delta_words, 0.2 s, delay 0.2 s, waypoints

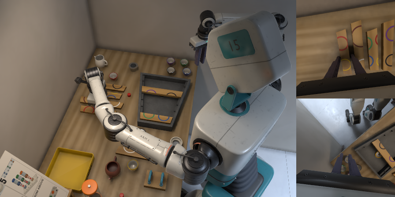R 257 1021 1066, 0 100 1, -88 0 -48, 21. L -240 1142 844, 0 100 0, 20 0 98, 45. Base. Camera 1159, 0 78 63, 100 1 0

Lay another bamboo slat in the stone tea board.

R away 1 L near 1 tipaway 0 close 19 B500500500
